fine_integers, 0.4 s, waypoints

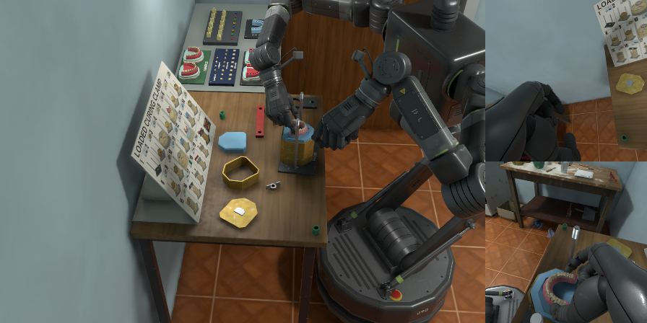R 365 -113 137, -43 24 -87, 50 87 0, 33, tips 15 14 124, 15 80 126, 6 45 63, -10 43 56, -22 42 51. L 431 214 354, 1 0 -100, -100 0 -1, 19, tips 17 -23 107, 17 -71 108, 6 -43 74, -10 -40 66, -22 -39 59. Base. Camera 947 1007 1219, -24 -67 -70, -93 37 -3
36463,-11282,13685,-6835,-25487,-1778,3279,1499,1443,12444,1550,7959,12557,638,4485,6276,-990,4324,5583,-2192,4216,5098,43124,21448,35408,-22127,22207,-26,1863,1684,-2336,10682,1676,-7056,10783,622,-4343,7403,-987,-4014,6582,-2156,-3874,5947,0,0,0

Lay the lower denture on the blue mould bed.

36449,-11317,13020,-7244,-25127,-1998,1731,1612,2626,12261,1622,6801,12373,640,4487,6267,-1000,4347,5559,-2157,4221,5112,43116,21446,35416,-22129,22209,-38,1849,1679,-2268,10757,1666,-7024,10792,623,-4345,7414,-991,-4010,6574,-2135,-3870,5953,5,1,-1
